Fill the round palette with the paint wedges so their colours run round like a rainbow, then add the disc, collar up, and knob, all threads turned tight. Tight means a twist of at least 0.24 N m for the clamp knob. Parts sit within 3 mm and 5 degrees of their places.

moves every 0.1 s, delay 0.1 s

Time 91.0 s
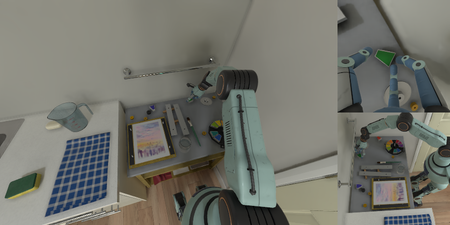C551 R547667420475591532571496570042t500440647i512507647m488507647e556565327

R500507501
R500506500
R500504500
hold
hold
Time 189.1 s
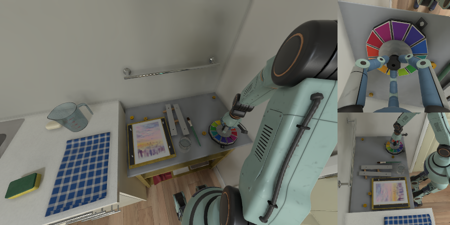C551 R589659342509599507403508523027t500480646i518510646m480511646e563525294

R498502501500554500500
R498501501500554500500t499515493i481491490
R498502501500554500500
R499502501500554501500
R499501502500554501500
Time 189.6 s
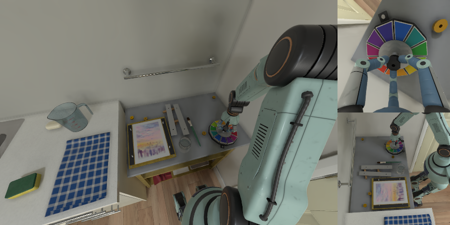C551 R589659342511599495465508593027t500480646i518511646m479510646e562527297

R499502502500554500500
R500502502500555500500
R500501501500554500500
R500501501501554500500
R500502501501554500500
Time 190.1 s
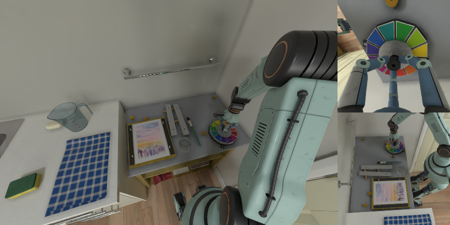C551 R589659343502599488559508580027t500480646i518511646m479511646e565530300

R501502501500554501500t499515494i483489491
R501501501500553501500
R501501500500554500500
R501502500500554500500
R501502500501554500500
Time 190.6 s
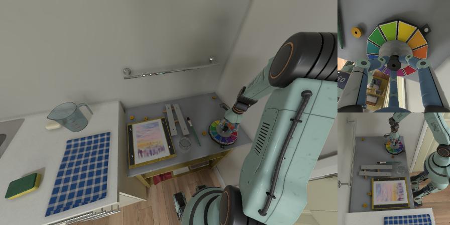C551 R589659343492599492600508494027t500481646i518511646m480511646e568530299

R501502500501554500500
R501502499500553501500
R501502499500553501500
R500502499500553500500
R500502499500554500500
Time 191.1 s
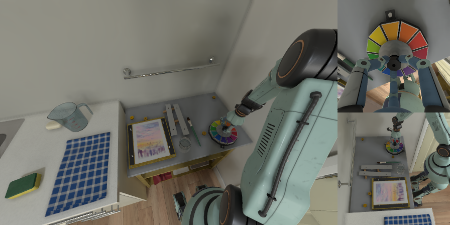C551 R589659343488599503550508414027t500481646i518511646m480511646e569528296

R500502499500553500500
R499502499500554500500t499514493i481490490m520488489
R499502499500551501500
R499502499500532501500
R499501500500512500500
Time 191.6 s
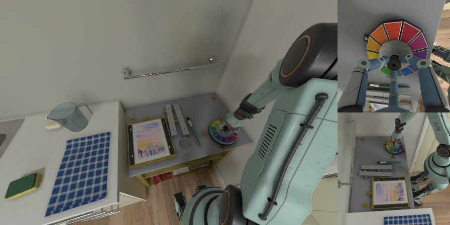C551 R590659343496599511457508410027t500480646i519511646m480511645e567525294

hold
hold
R500502500500499500500t499511495i486493493m516491492
R500502500499496500500t500504498i495498498m506497498
R499501500499490499500t500499500i501500500m499501500
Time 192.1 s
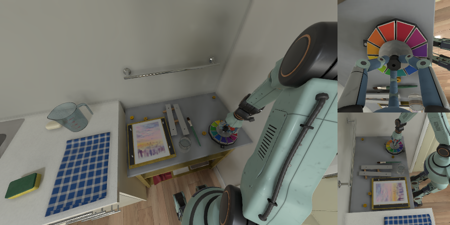C551 R590659343497599512449509414027t500480646i518511646m480511645e567525293

R499501501498481497500t500497500i503501500m498502500
R499501501498465496500t500495500i504502500m496503500
R499501500498452495500t500486500i511506500m489507500
R499500500498446495500t500486500i509506500m491505501
R499499501498444496500t500492500i507504500m495503501
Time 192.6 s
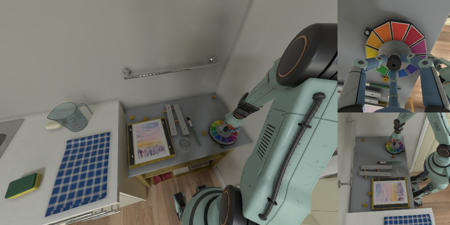C551 R589660343497600508486508401035t500475646i522512646m477513646e566526294

R499499501498446496500
R500500500498446497500
R500500500497445498500
R499499501497445498500
R499499501498445498500
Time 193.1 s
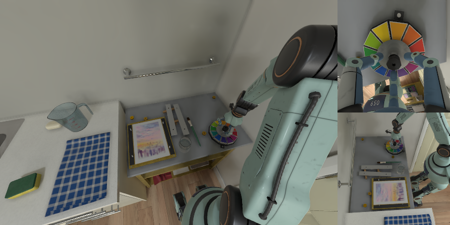C551 R589659343499600501584502446054t500465646i530517646m470517647e566527296

R500500500499445499500
R500501499500444500500
R501500499500444500500
R500500500500445500500
R500500500500446500500
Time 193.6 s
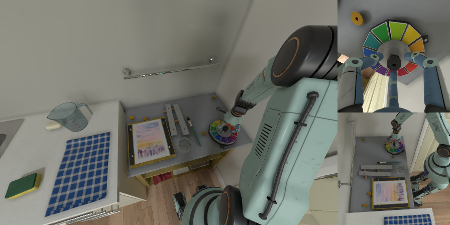C551 R589659343500600500589500545054t500465646i530517646m470517647e565527296

R500500500500445500500
R500500500499445500500
R500500500499446500500
R500500500500445500500
R500500500500445500500
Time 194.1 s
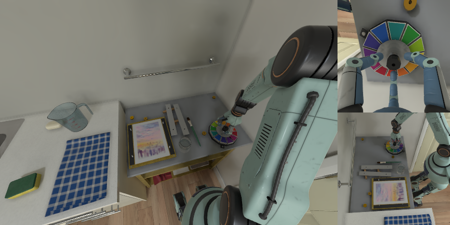C551 R589659343500600500507500600054t500465646i530517646m470517647e565527296

R500500500500444499500
R500500500500446500500
R500500500500445500500
R500500500500445500500
R500500500500445499500
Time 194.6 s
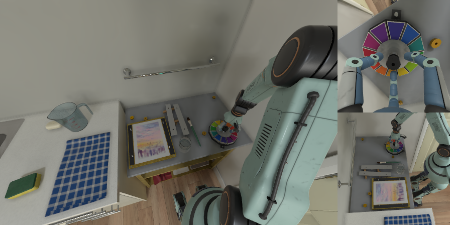C551 R589659343500600500418500558054t500465646i530517646m470517647e566527296

R500500500500444499500
R500500500500446500500
R500500500500445500500
R500500500500449500500
R500500500500467500500
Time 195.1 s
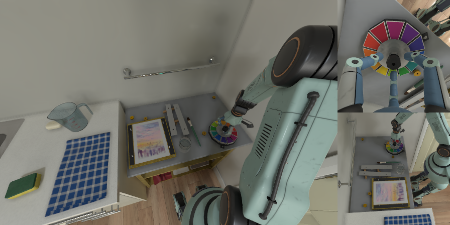C551 R589659343500600500405500470054t500465646i530517646m470517647e566527296

R500500500500488500500
hold
hold
R500500500500501500500t500505500i495497500m505497500
R500500500500502500500t500511500i490494500m511494500
